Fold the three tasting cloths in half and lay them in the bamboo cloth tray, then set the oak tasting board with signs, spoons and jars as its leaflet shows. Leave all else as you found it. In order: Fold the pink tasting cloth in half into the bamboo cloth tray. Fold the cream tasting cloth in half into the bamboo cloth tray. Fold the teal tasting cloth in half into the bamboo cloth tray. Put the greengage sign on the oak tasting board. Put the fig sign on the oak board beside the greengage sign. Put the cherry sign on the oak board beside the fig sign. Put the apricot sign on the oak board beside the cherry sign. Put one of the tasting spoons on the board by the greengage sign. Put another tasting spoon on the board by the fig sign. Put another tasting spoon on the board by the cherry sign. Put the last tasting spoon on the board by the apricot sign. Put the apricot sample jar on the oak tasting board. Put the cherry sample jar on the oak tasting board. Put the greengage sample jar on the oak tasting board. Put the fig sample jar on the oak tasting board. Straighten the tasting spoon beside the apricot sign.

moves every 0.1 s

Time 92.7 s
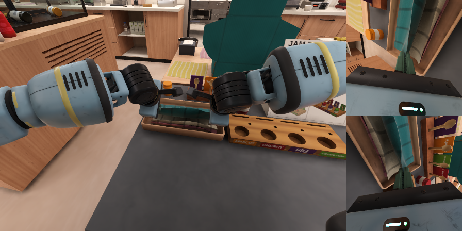C542 R537585346511579560515439578002e602516297 L486584355512579560485561422002e418536277 E486542

R497511485498500500500 L497511486498500500500
R497509487498500500500 L497509487498500500500
R498507489498500500500 L498507489498500501500
R499504493 L499504493
hold
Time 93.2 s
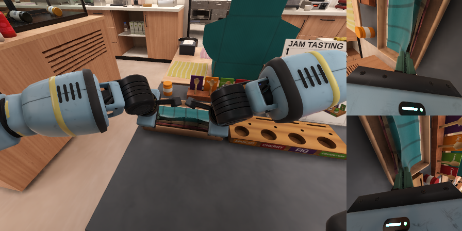C542 R535589339511581558515441579002e601517298 L485588349511581558485559421002e414537276 E486542

R500500500
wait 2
R500501499 L500501499
R500502497 L499502497
R499502496 L499503496
R499502496500500500511 L499502496500500500511
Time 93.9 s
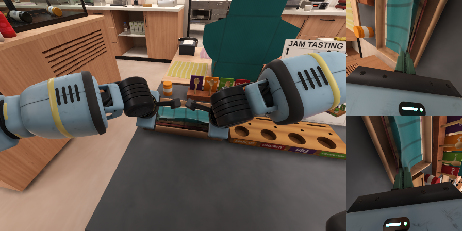C542 R535590338511581558515441579002e600517298 L484589348511581558485559421002e414538275 E486542

R499502497 L500501497
R500501497500500500507 L500500498500500500507
R500499498 L500500498
R500498498500500500504 L499498498500500500504
R499494495 L499494495e496493498
